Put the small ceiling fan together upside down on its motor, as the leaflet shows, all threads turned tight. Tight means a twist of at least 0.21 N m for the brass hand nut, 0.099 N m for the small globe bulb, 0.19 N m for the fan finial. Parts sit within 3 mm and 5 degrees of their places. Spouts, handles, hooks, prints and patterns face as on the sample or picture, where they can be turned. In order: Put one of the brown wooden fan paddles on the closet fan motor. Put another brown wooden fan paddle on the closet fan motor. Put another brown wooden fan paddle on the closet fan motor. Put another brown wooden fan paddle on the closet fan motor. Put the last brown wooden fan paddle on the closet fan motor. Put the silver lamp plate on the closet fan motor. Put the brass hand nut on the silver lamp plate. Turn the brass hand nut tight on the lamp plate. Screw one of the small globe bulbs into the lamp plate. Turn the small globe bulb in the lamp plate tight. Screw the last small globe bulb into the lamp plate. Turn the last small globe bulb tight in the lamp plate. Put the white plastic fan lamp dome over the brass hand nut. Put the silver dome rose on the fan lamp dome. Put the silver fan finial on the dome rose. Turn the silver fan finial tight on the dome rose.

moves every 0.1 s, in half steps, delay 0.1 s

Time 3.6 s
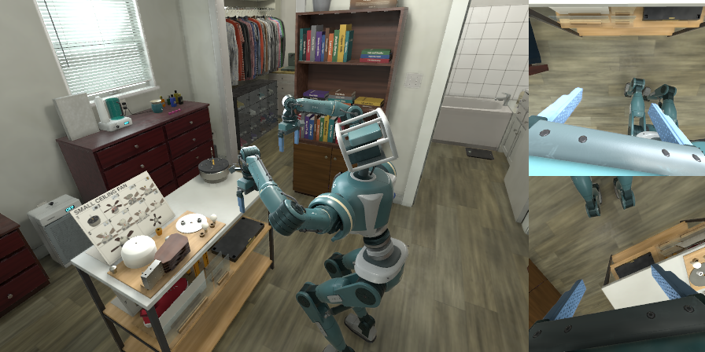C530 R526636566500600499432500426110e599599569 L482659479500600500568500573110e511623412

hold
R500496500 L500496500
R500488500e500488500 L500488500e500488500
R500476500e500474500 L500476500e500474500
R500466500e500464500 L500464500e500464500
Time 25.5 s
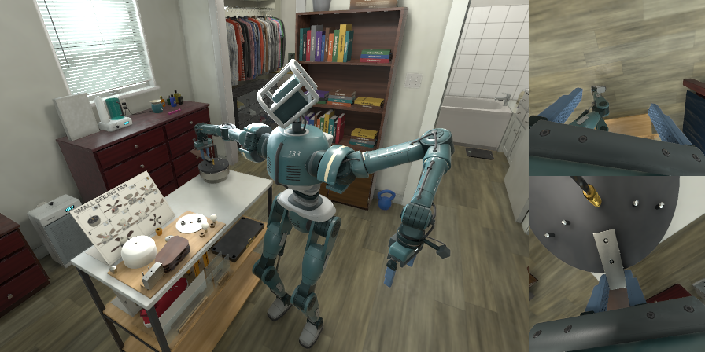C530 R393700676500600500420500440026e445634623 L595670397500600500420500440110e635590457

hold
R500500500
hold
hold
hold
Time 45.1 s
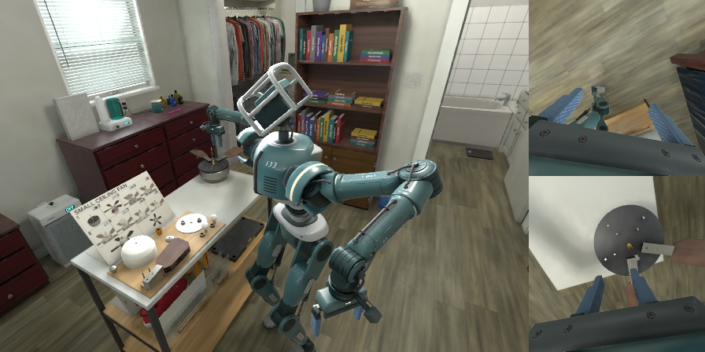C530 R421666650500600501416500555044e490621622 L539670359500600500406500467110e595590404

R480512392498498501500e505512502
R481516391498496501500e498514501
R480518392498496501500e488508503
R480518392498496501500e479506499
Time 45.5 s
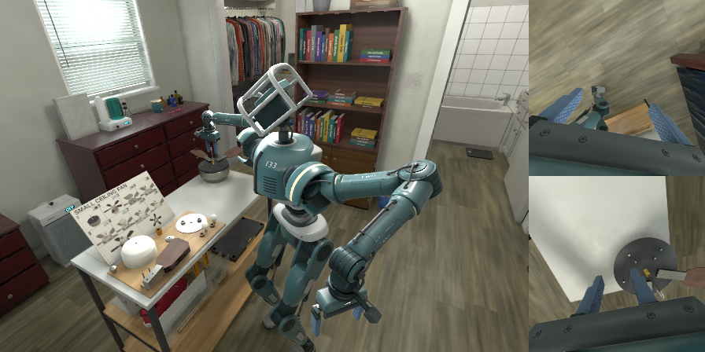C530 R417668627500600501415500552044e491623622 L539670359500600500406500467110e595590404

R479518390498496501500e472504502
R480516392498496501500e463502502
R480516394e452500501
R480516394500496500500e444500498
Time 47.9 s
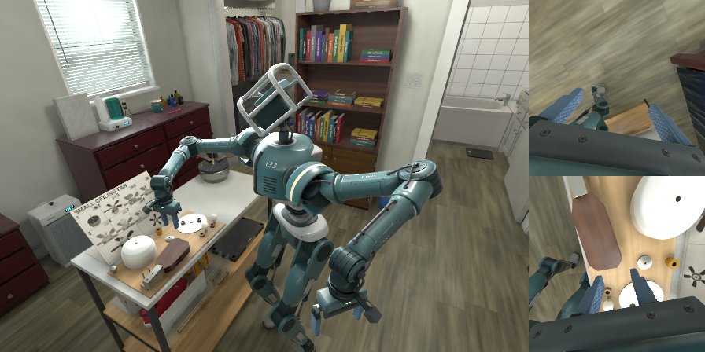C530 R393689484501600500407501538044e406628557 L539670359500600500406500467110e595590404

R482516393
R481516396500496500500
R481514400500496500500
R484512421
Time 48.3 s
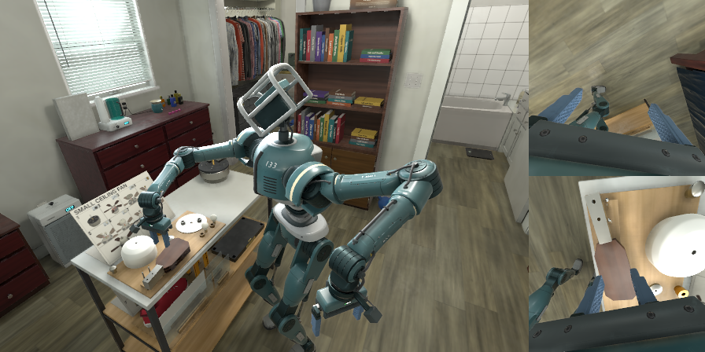C530 R389693460501600501407501535044e406630533 L539670359500600500406500467110e595590404

R489508445499498503500
R493504472
hold
R498500501
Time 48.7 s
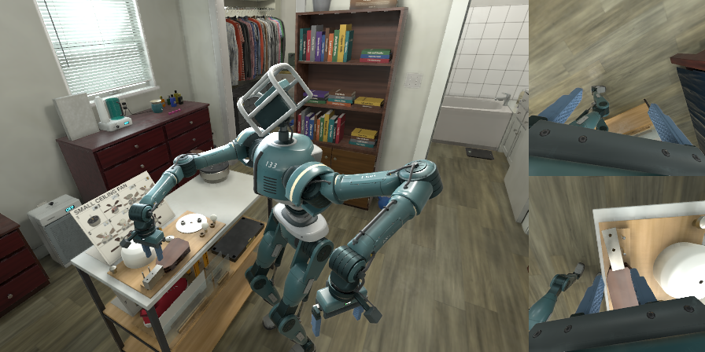C530 R387695447500600501406500534044e410632518 L539670359500600500406500467110e595590404

hold
R500502500
R498516501
R498534501
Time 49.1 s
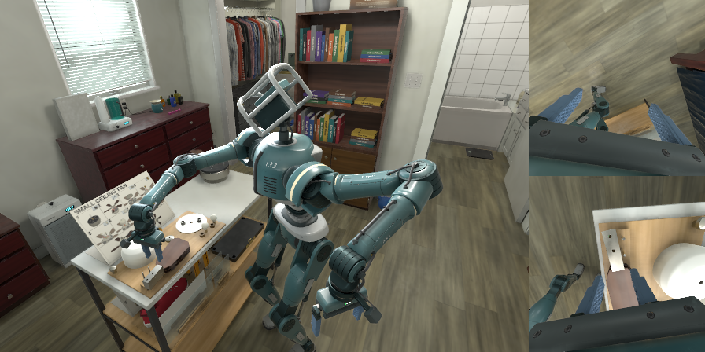C530 R387695447500600500406500534044e410632518 L539670359500600500406500467110e595590404

R500552500
R500562500
R500558500
R500540500
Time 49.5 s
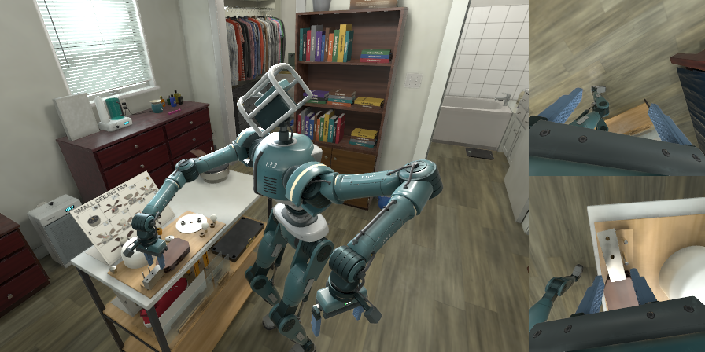C530 R386707447500600500406500534044e411637517 L539670359500600500406500467110e595590404

R500520500
hold
R500502500
hold
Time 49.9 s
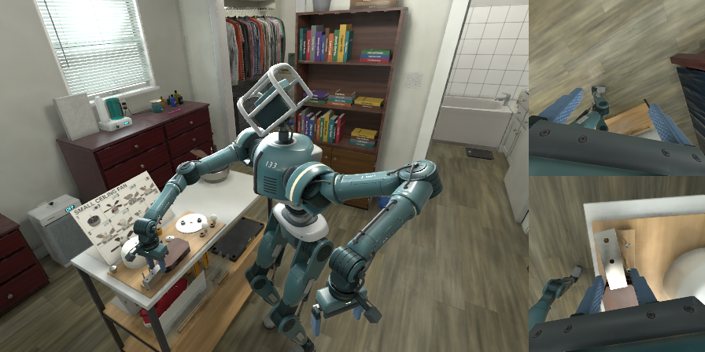C530 R386711447500600500406500534044e412640516 L539670359500600500406500467110e595590404

hold
hold
R500498500500500500460
R500498500500500500460
R500500500500500500460
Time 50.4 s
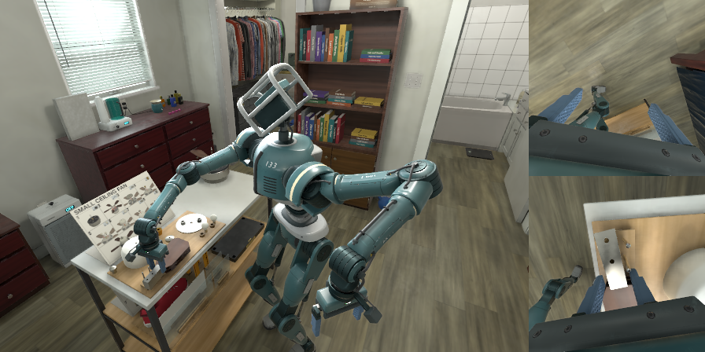C530 R386711447500600500406500534037e412640516 L539670359500600500406500467110e595590404

R500500500500500500467
hold
hold
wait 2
R500482500
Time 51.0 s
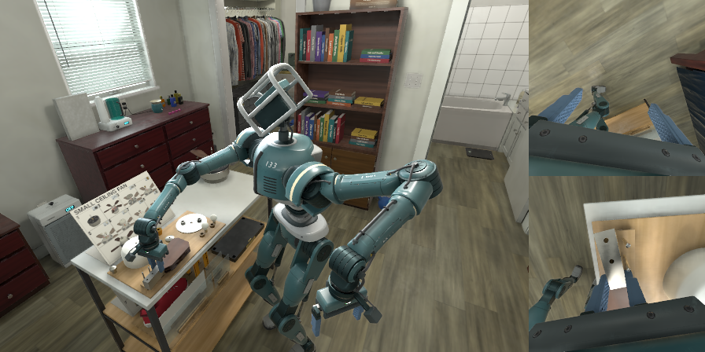C530 R386711447500600500406500534026e412640516 L539670359500600500406500467110e595590404

R500464500
R500454500
R501448502
R501438511499502498500
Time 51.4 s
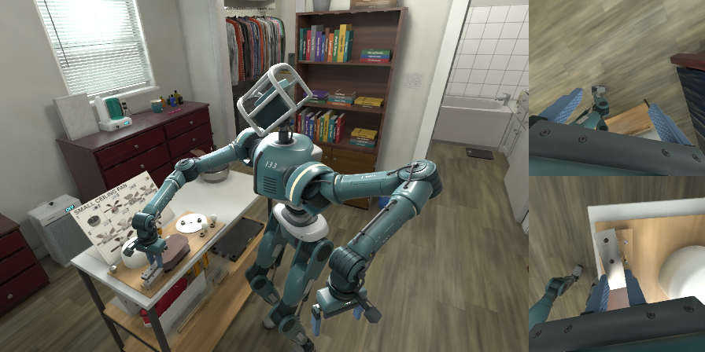C530 R386704447500600500406500534026e411637517 L539670359500600500406500467110e595590404

R505430524499506498500
R513448556500514500500
R521470585500520500500e476476598
R524486602500522500500
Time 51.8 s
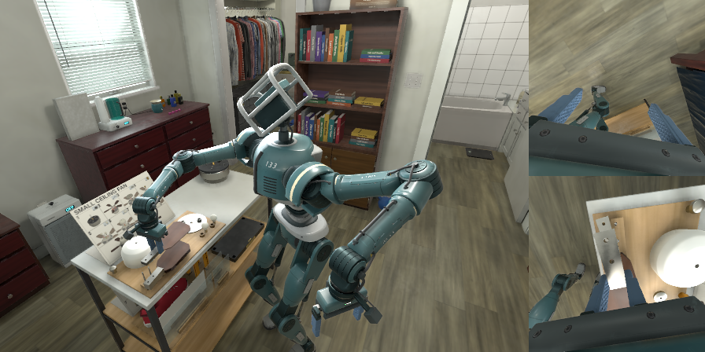C530 R389692456500600500409500541026e407630526 L539670359500600500406500467110e595590404

R526496605500522500500
R526498605499522498500
R526498605501522497500
R526500605502524499500
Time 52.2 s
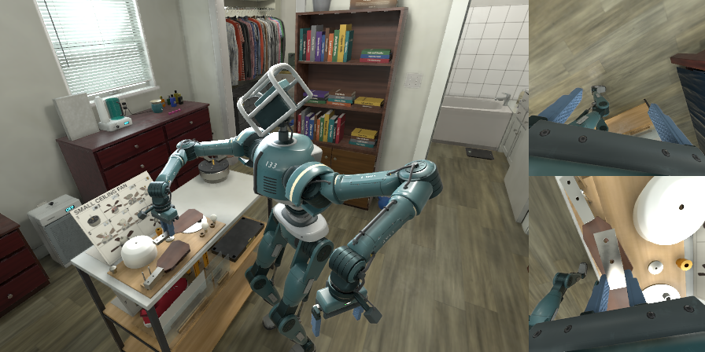C530 R394690479500600499417500556026e405628551 L539670359500600500406500467110e595590404

R526500605502524499500
R526498605500522500500
R526498605500522500500
R526500605502524499500
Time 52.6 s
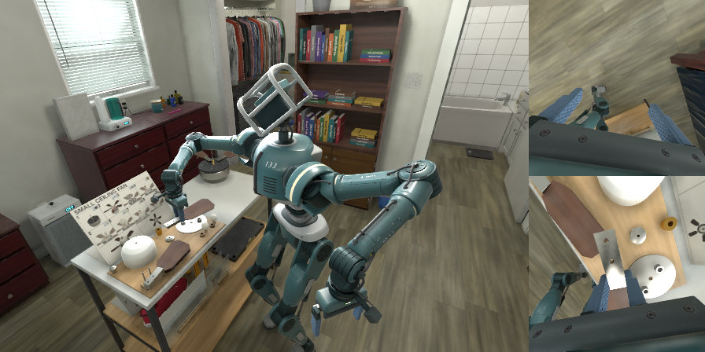C530 R400690503500600500428500569026e410627574 L539670359500600500406500467110e595590404

R527500607502524499500
R526498605500522500500
R526498605500522500500
R526498605501522497500
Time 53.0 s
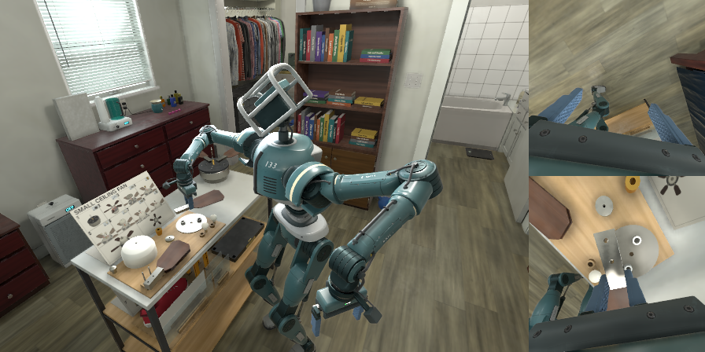C530 R405689526499600500441500581026e423626595 L539670359500600500406500467110e595590404

R526498605501522497500
R526498605500522500500
R526498605500524500500
R528496604502524499500e608488550
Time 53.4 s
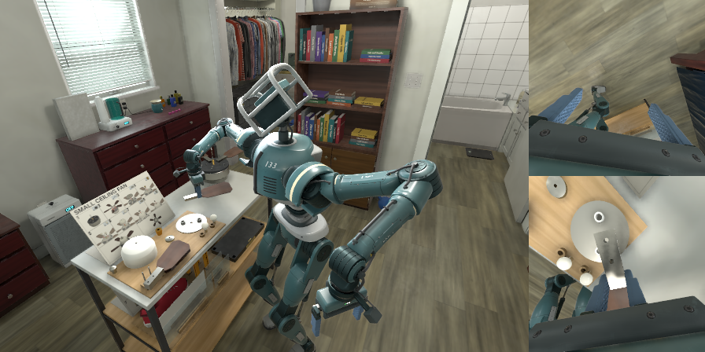C530 R411689549500600499456500590026e444623613 L539670359500600500406500467110e595590404

R526496605502522499500e608490537
R526498605502522499500e606490527
R527498607502522499500e603488517
R528496604501522502500e602488509
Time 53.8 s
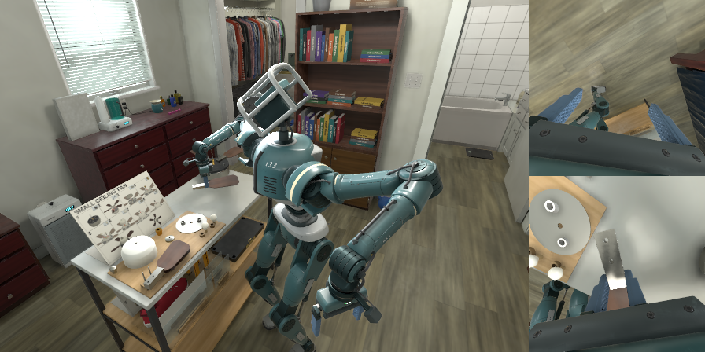C530 R417689572501600500473500596026e468620621 L539670359500600500406500467110e595590404

R528496604500522500500e592488503
R528498604500522500500e582492496
R526498605502522499500e573494494
R526496605502524499500e563496492
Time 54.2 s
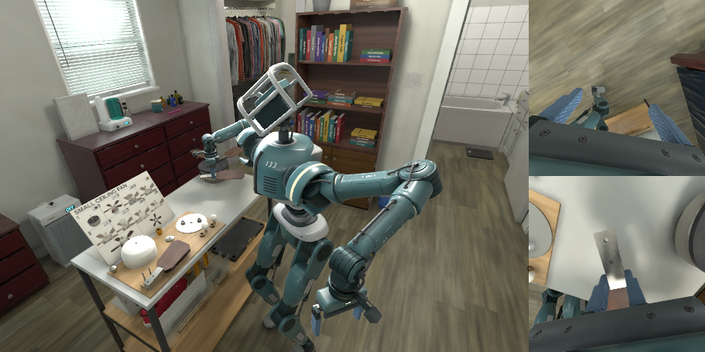C530 R423689595500600500489500599026e489618622 L539670359500600500406500467110e595590404

R527496602502524499500e551494491
R527498602502522499500e542494491
R527496602500522500500e530502492
R526496605501522502500
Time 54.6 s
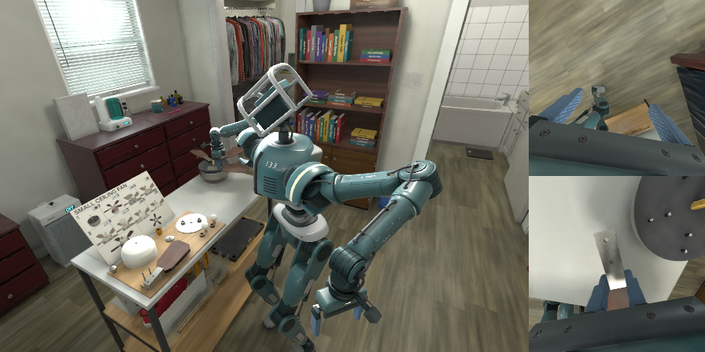C530 R428688618501600500507500600026e500617620 L539670359500600500406500467110e595590404

R527498602503522501500
R526502601502522499500
R524508593500520500500e496512502
R516524561500514500500
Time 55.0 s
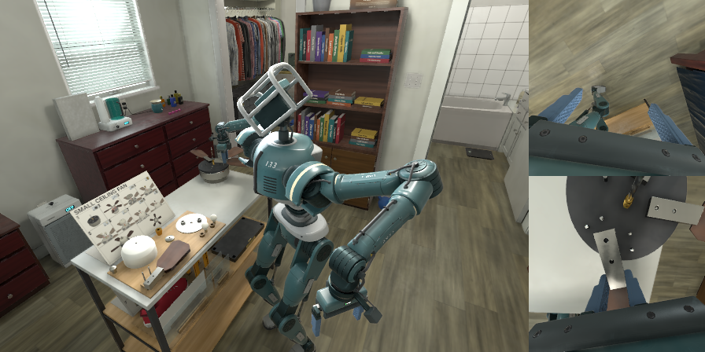C530 R434688641500600500524500597026e504617619 L539670359500600500406500467110e595590404

R507534528
R500524509
hold
hold
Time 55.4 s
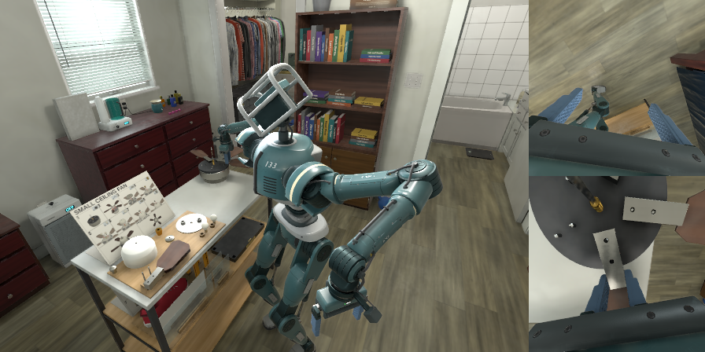C530 R435694647501600500528500596026e502620620 L539670359500600500406500467110e595590404

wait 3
R503502496
R504504494
R503506496
R500510500
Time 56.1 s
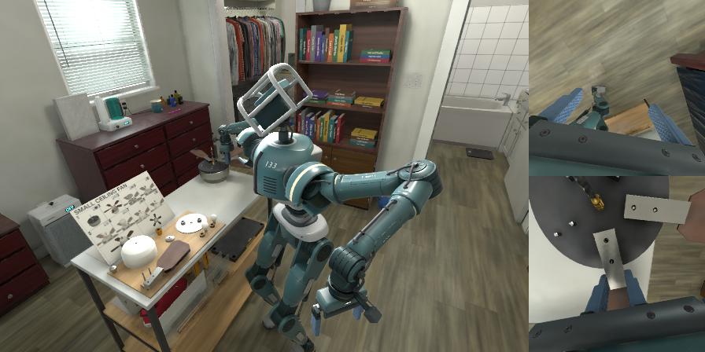C530 R436694647500600500528500596026e503620620 L539670359500600500406500467110e595590404

R500510500
R500510500
R500510500
R500510500
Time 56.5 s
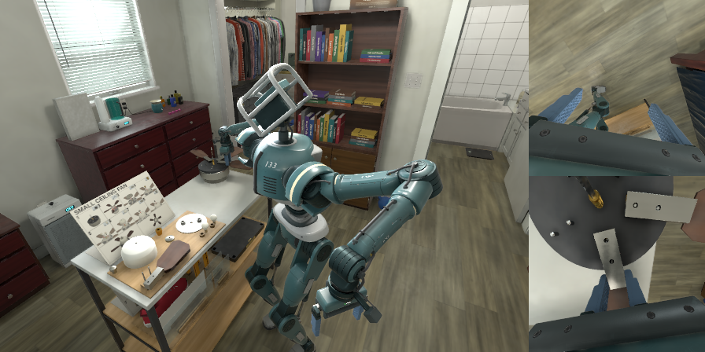C530 R436697647501600500528500596026e503621620 L539670359500600500406500467110e595590404

R500510500
R500510500
R500506500
hold
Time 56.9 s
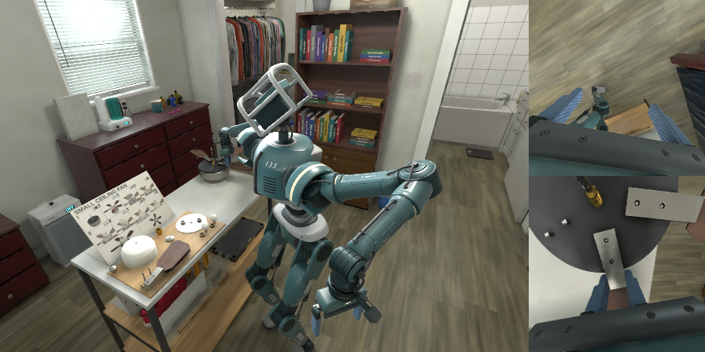C530 R436699647501600500528500596026e502622620 L539670359500600500406500467110e595590404

hold
R500502500500500500518
hold
hold
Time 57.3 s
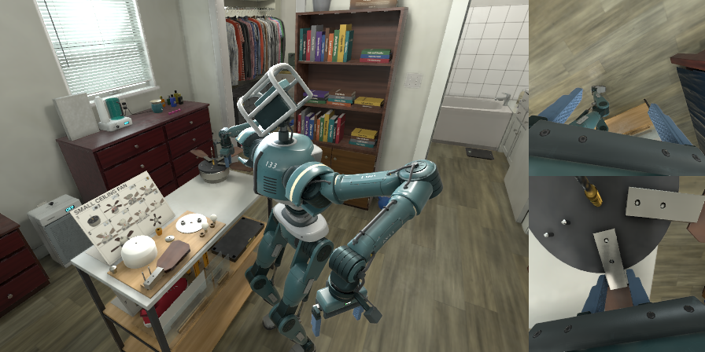C530 R436700647500600500528500596037e502622620 L539670359500600500406500467110e595590404

hold
hold
hold
R499478498e508500498
R497458490
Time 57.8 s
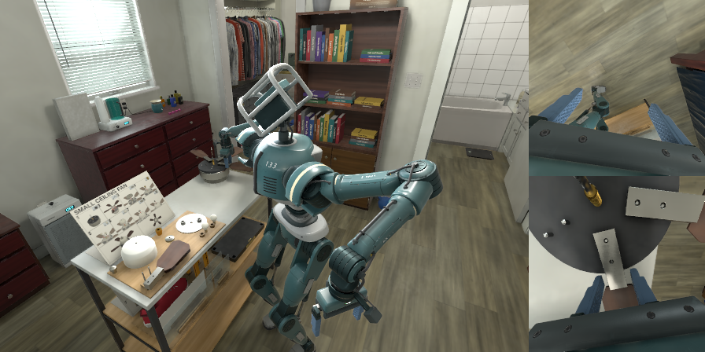C530 R436699647500600500528500596044e502622620 L539670359500600500406500467110e595590404

R490460460500492500500
R480470425500484500500
R475484406500480500500
R474496399500478500500e492496502
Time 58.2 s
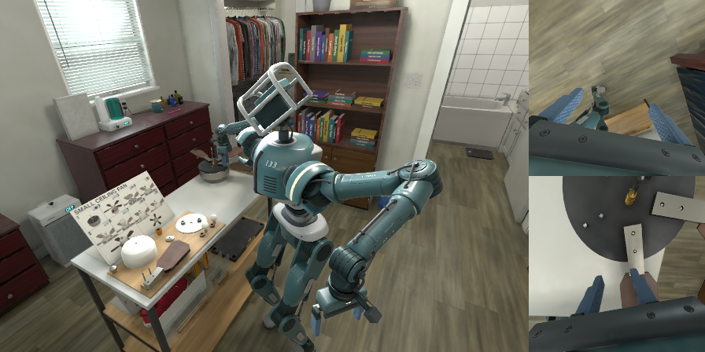C530 R433691635500600500520500598044e504619619 L539670359500600500406500467110e595590403

R472502396500476500500e480502505
R472502396500478500500e472502507
R472502396498478501500e461500507
R473502398497478499500e453504509
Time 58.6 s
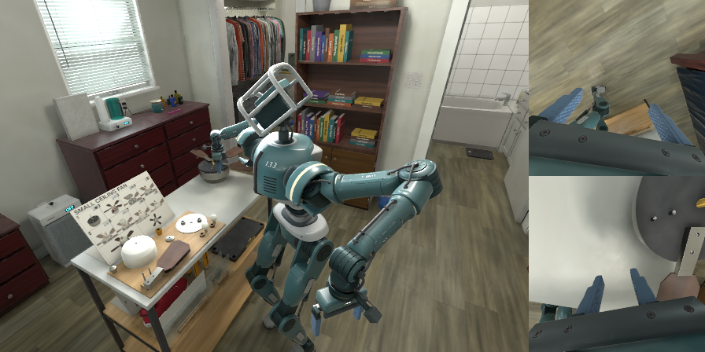C530 R427691612500600501503499600044e500618620 L539670359500600500406500467110e595590404

R473502398497478499500e447508510
R472504396500478500500
R472504396500476500500
R473502398498478501500
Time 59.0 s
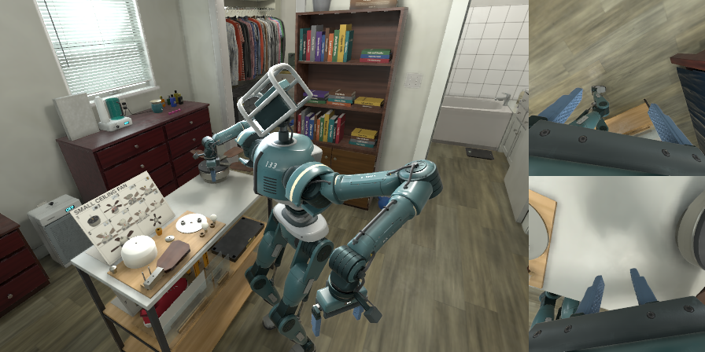C530 R422692589500600501486499599044e488619622 L539670359500600500406500467110e595590404

R472502396498478501500
R472502396500478500500
R472502396500478500500
R472502396498478501500
